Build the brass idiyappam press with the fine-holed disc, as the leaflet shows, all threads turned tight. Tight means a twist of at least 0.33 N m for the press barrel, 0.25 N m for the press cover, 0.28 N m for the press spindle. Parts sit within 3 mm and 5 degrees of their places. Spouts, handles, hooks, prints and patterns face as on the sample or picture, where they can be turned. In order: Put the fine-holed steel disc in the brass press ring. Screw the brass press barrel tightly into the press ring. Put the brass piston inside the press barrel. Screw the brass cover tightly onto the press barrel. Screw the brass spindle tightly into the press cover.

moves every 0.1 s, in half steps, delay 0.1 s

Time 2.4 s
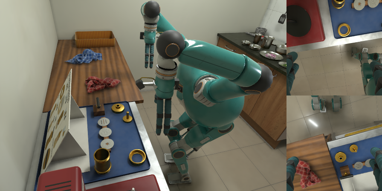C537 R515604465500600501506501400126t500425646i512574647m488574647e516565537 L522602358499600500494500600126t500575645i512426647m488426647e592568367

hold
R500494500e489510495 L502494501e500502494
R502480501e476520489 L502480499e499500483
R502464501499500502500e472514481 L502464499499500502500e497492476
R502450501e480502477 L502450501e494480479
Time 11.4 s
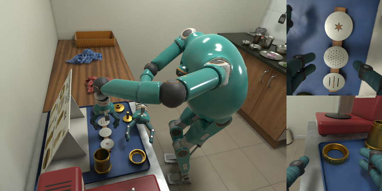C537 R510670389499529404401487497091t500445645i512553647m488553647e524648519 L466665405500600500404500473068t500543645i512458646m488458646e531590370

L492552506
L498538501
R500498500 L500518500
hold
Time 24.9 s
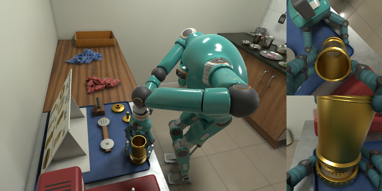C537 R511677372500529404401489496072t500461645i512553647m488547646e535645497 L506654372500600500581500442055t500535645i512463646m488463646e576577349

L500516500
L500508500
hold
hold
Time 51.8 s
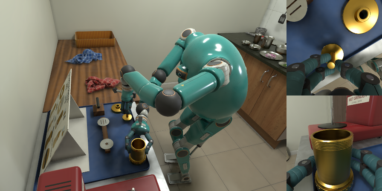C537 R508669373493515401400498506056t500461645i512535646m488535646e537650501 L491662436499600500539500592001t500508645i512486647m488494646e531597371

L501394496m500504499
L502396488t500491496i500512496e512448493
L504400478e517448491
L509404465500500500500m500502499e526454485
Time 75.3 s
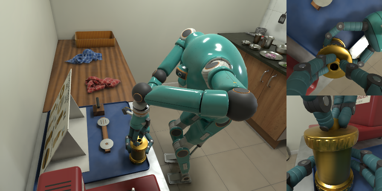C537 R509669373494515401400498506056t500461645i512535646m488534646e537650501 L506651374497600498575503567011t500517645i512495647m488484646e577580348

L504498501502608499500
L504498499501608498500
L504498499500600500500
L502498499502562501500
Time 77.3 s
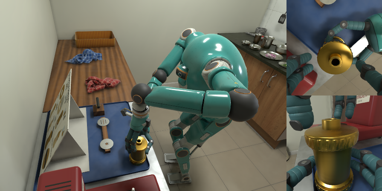C537 R509669373493515401400498506056t500461645i512535647m488535646e537650501 L506650373500600500537500593083t500550646i512449645m488452647e577580348

L500500500500392500500
L500500500500392500500
L500500500498392499500
L499500502498392499500
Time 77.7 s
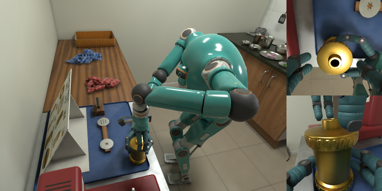C537 R509669373493515401400498506056t500461645i512535647m488535646e537650501 L506650373499600500459499591082t500550646i512451646m488451647e577580348

L499500502498392499500
L500500500498392499500
L500500500498392499500
L500500500500392500500
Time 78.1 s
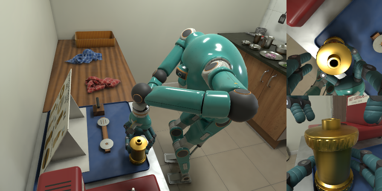C537 R509669373493515401400498506056t500461645i512535647m488535646e537650501 L506650373499600500406500534082t500550646i512451646m488451647e577581348

L500500500500392500500e499494502
L500498500498390499500
L499498502498390499500
L500500500499392498500
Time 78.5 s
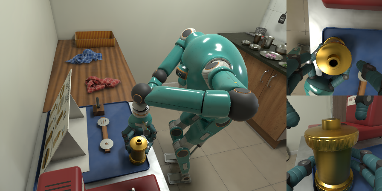C537 R509669373493515401400498506056t500461645i512535647m488535646e537650501 L506650373499600499410499455082t500550646i512451646m488451647e577580348

L500502500500392500500
L500506500498392499500
L502512501498392499500
L500516500498392499500
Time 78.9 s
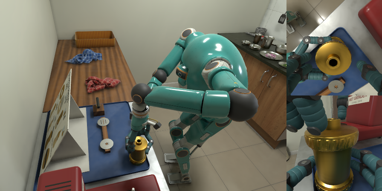C537 R509669373493515401400498506056t500461645i512535647m488535646e537650501 L506651373500600499470500405082t500550646i512451646m488451647e576581348

L500518500498392499500
L499516502498392499500
L499514502500400500500
L500508500500436500500
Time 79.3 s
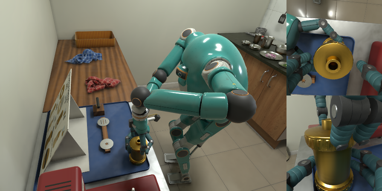C537 R509669373493515401400498506056t500461645i512535647m488535646e537650501 L506654373500600499538499408082t500550646i512451646m488451647e576582348

L500504500500476500500
hold
hold
L504498501500502500500t500496500i500505501m500504500
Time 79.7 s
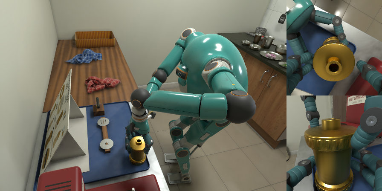C537 R509669373493515401400498506056t500461645i512535647m488535646e537650501 L506655373500600500563500422082t500550646i512451646m488451647e576582348

L506498502500504500500i500506501
L504500501m500504500
Lt500497500i500505500m500505500
Li500500499m500499500
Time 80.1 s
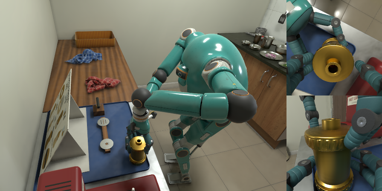C537 R509669373493515401400498506056t500461645i512535647m488535646e537650501 L506655373500600500561500421073t500546646i512456647m488455647e576581348

Lm500499500
Lt500498500i500499500
L500500500500508500500t500496500
L500500500500546500500
L500500500500584500500t500500499
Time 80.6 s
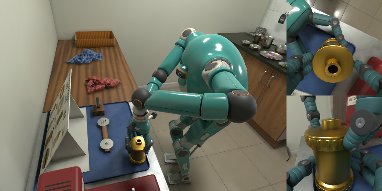C537 R509669373493515401400498506056t500461645i512535647m488535646e537650501 L507655373500600500550500413073t500543646i512454647m488453647e576582348

L498500499502604501500t500491499i500509500m500508500e499494502
L498498501502608501500t500480497i500517499m500517499
L498498501502608501500t500472494i500522497m500522497
L498498501502608501500
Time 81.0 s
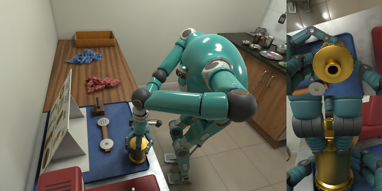C537 R509669373493515401400498507056t500461645i512535647m488535646e537650501 L506655373500600500484500401069t500542646i512457647m488456647e576581348

L499498502502610501500t500471493i500522497m500522497
L499498504502610501500
L499498504502608501500
L501498504502608501500
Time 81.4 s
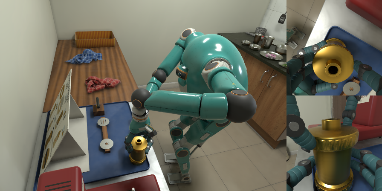C537 R509669373493515401400498507056t500461645i512535646m488534646e537650501 L506655373500600499413499451068t500542645i512458647m488456647e576581348

L501498504502610501500
L501498502502610499500
L503498503502608499500
L503498503502608501500
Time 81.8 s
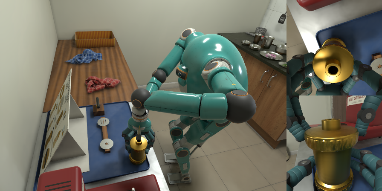C537 R509669373493515401400498507056t500461645i512535646m488534646e537650501 L506656373499600500404499529068t500542645i512458647m488456647e576582348

L505498504502608501500
L505498504500610500500
L506498502501610498500
L506498502501608498500
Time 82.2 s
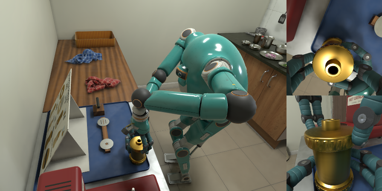C537 R509669373493515401400498506056t500461645i512534646m488534646e537650501 L506656373499600500455500589068t500542645i512458647m488456647e576582348

L506498500502608499500
L506498500502608501500e501490502
L504498499502608501500
L504498499502608499500
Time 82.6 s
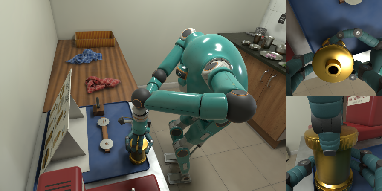C537 R509669373493515401400498506056t500461645i512534646m488534646e537650501 L506656374499600500532500595068t500542645i512457647m488456647e576581348

L505498497501610498500
L505498497500610500500
L505498497502608501500
L504498495502608499500
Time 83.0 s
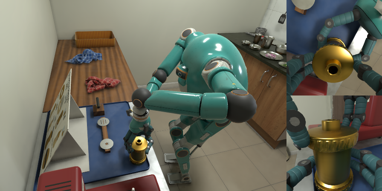C537 R509669373493515401400498507056t500461645i512534646m488534646e537650501 L506656374499600500591501542068t500542645i512457647m488456647e577581348

L502498494501608498500
L502498494501600498500
L501498496501564498500
hold
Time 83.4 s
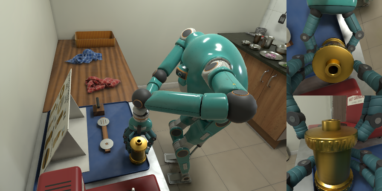C537 R509669373493515401400498507056t500461645i512534646m488534646e537650501 L507656373500600501597500477068t500542645i512457647m488456647e576582348

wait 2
Lt500485498i500511499m500511499
L501498496498496499500t500501500i500500501m500500501
Rt500527494i500477493 L500498494t500502500i500499500m500499500
L500496492498490499500t500503500i500498500m500498500
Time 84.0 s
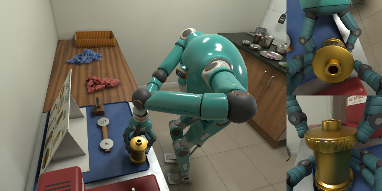C537 R509669373493515401400498507056t500461645i512534646m488534646e537650501 L507656373500600500597500476071t500543645i512456647m488455647e577581348

L500498492499452498500t500503500i500497500m500497500
L499500496499412498500t500506500i500496500m500495500
L500500500498396499500i500496500m500497500
L500500500498392499500i500498499
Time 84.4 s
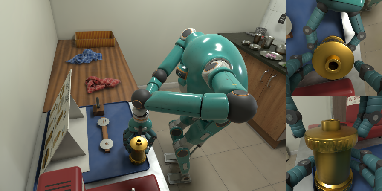C537 R508669373493515401400499506056t500460645i512534646m488534646e537650501 L506655372501600500598499519079t500548645i512452647m488451647e577582348

L500500500498392499500
L500500500498392499500
L499500502498392499500
L499500502498390499500
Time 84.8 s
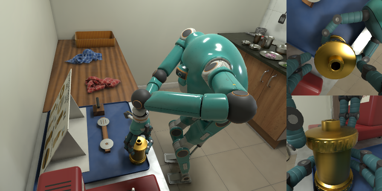C537 R508669373493515401400498506056t500461645i512534646m488534646e537650501 L507655372501600500555500584082t500550645i512451646m488451647e576582348

L500500500498390499500e499492502
L500500500498392499500
L500498500500392500500
L502500501498390499500
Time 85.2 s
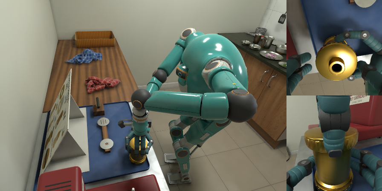C537 R508669373493515401400498506056t500461645i512534646m488534646e537650501 L506655372500600501478500598083t500550645i512451646m488451647e577581348

L501500498498390499500
L500500500498392499500
L500500500498392499500
L500500500498392499500
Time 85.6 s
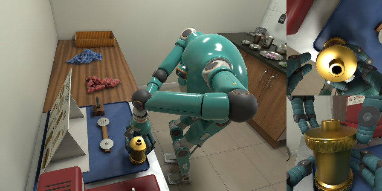C537 R508669373493515401400499506056t500461645i512534646m488534646e537650501 L507655372500600501414500551083t500550645i512451646m488451647e577581348

L500500500498390499500
L500498500498390499500
L500500500498392499500
L500500500498392499500
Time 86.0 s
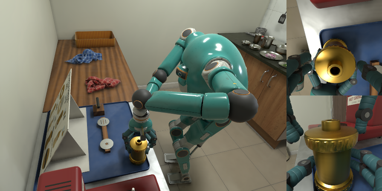C537 R508669373493515401400498506056t500461645i512534646m488534646e537650501 L507655372500600500401500483083t500550645i512451646m488451647e577581348

L500500500498392499500
L500500500498390499500
L500500500500390500500
L499500502500392500500
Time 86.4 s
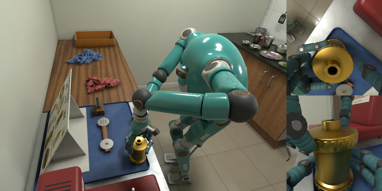C537 R508669373493515401400498506056t500461645i512534646m488534646e537650501 L507655372499600500453499412083t500550645i512451646m488451647e577581348

L500500500498392499500
L500500500498392499500
L500500500498392499500
L502500501498398499500e499494502
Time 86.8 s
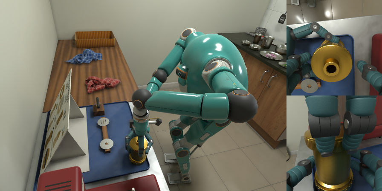C537 R508669373493515401400498506056t500461645i512534646m488534646e537650501 L506655372499600499530500405083t500550645i512451646m488451647e577581348

L500500500500436500500
L499498502500476500500
L500500500
L500500500
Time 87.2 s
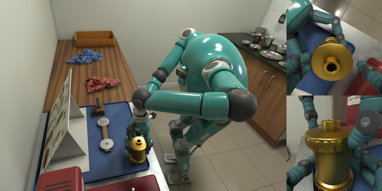C537 R508669373493515401400498506056t500461645i512534646m488534646e537650501 L507655372500600499564499423083t500550645i512451646m488451647e576581348

Lt500494500i500505500m500503499
L501500502500502500500i500506500m500504499
L501500504500504500500m500504500
L501500504i500500501m500501500
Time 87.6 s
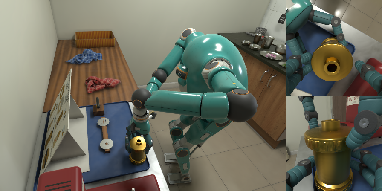C537 R508669373493515401400498506056t500460645i512534646m488534646e537650501 L507655373500600499563499422075t500545645i512454646m488453646e576581348

L499500502500502500500i500499500
Lt500499500
Lt500496500
Lt500495500
L500500500500508500500t500500501
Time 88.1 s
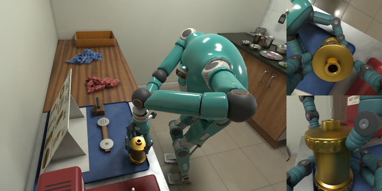C537 R508669373493515401400498506056t500461645i512534646m488534646e537650501 L506655373500600499562499422073t500543645i512453646m488453646e576581348

L500500500502546501500t500491499i500508500m500508500
L500500500502586501500t500481497i500516499m500516499
L498500499502606501500t500472494i500522498m500522498
L498500501502612501500t500473494
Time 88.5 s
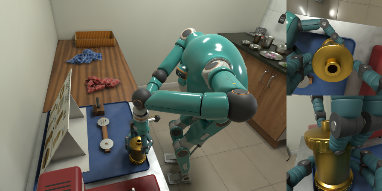C537 R508669373493515401400498506056t500461645i512534646m488534646e537650501 L506655373500600500515500401069t500541645i512456646m488455647e576581348

L498500501502612501500t500471493i500522497m500523497
L499500502502612501500m500523497
L499500502502612501500
Ri500478494 L499500504502612501500
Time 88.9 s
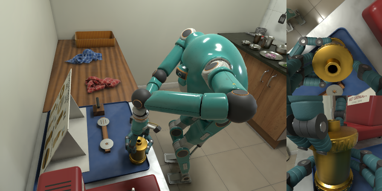C537 R508669373493515401400498506056t500460645i512534646m488534646e537650501 L506656373499600500437499422068t500541645i512456646m488456647e576581348

L501500504502612501500
L501500502502612501500
L501500502502612499500
L501500502502612499500
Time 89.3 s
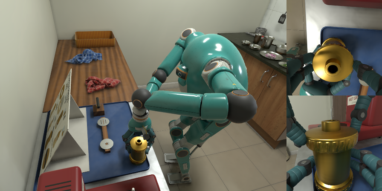C537 R508669373493515401400498506056t500460645i512534646m488534646e537650501 L506656373499600500400499493068t500541645i512456646m488456647e576582348

L503500503502612499500e498496501
L503500503501612498500
L503500503501612498500
L506500502502612499500
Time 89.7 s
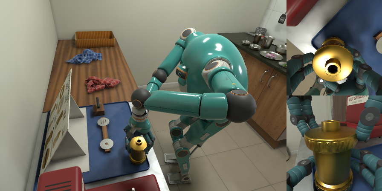C537 R508669373493515401400499506056t500460645i512534646m488534646e537650501 L505656374499600501428499569068t500541645i512456646m488456647e576582348

L506500502502610499500
L504500499500608500500
L504500499500594500500
L504500499501576498500
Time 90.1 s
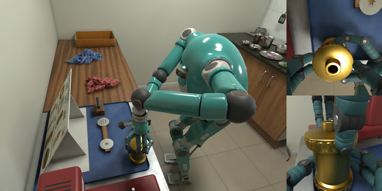C537 R509669373493515401400498506056t500460645i512534646m488534646e537650501 L506656374500600501496499600068t500541645i512456646m488456647e576582348

L502500499501558498500
L502500499500544500500
L502500499500524500500
hold
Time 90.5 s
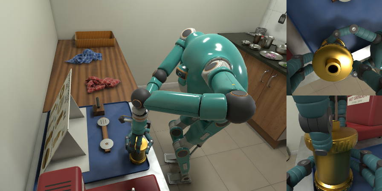C537 R509669373493515401400498506056t500460645i512534646m488534646e537650501 L506656374500600501528499596068t500541645i512456646m488456647e576582348

hold
L503500497498514499500
L503500497500530500500
L503500497500536500500
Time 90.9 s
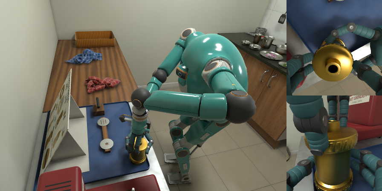C537 R509669373493515401400498506056t500460645i512534646m488534646e537650501 L506656374500600501540499592068t500541645i512456646m488456647e576582348

L503500497500536500500
L503500497500538500500
L503500497500536500500
L501500498498522499500
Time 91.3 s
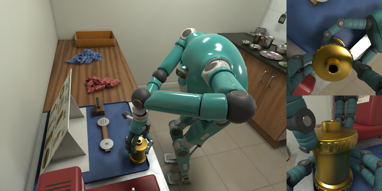C537 R509669373493515401400498506056t500460645i512534646m488534646e537650501 L506656374500600501563499577068t500541645i512456646m488456647e576582348

hold
hold
L501500496500514500500
L501500496500530500500
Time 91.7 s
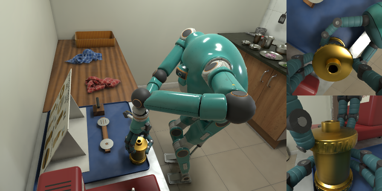C537 R509669373493515401400498507056t500460645i512534646m488534646e537650501 L506656374500600500569500572068t500541645i512456646m488456647e576582348

L501500496500536500500
L501500496500538500500
L501500496500538500500
L501500498500536500500
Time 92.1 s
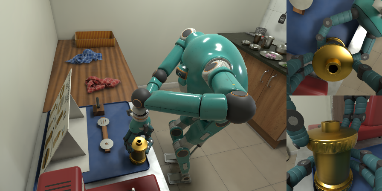C537 R509669373493515401400499507056t500460645i512534646m488533646e537650501 L507656374500600500586500551068t500541645i512456646m488456647e576582348

L501500498500524500500
hold
hold
L501500498500510500500
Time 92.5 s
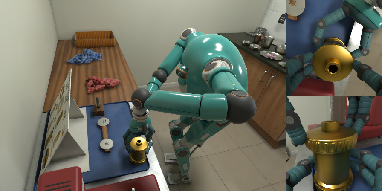C537 R508669373493515401400499507056t500460645i512533646m488533646e537650501 L507656374500600500590500543068t500541645i512456646m488456647e576582348

Rt500529493i500480495 L501500498500516500500
L501500498500512500500
hold
hold
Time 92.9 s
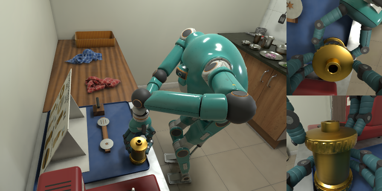C537 R508669373493515401400499507056t500460646i512533646m488533646e537650501 L507656374500600500593499537068t500541645i512456646m488456647e576582348

Lt500478496i500516498m500517498
L501500498498500499500t500493499i500506500m500506500
Lt500501500i500499500m500499500
L501496498500500500500t500502500i500498500m500498500
L501484498t500503500i500497500m500497500
L499466502t500504500i500496500m500496500
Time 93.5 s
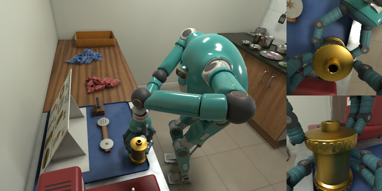C537 R508669373493515401400499507056t500460646i512533646m488533646e537650501 L507655373501600500593499538072t500543645i512454646m488454647e576582348

L493440508t500506500m500497500
L484420518500502500500i500499500m500499500e490486505
L469426539e462502507
L452446561500502500500
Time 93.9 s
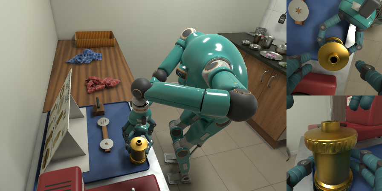C537 R508669373493515401400499507056t500460645i512533646m488533646e537650501 L505644375500600500593500537080t500548645i512451646m488451647e576580349

L440480574501502498500
L434504578501502498500
L434518580500504500500
L434520580
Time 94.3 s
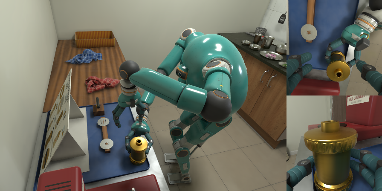C537 R508669373493515401400499507056t500460645i512533646m488533646e537650501 L492638392501600500593499536081t500549645i512452646m488451647e554589354

L434522580500502500500
L434522580500502500500e419522555
L434522580500504500500
L436520581
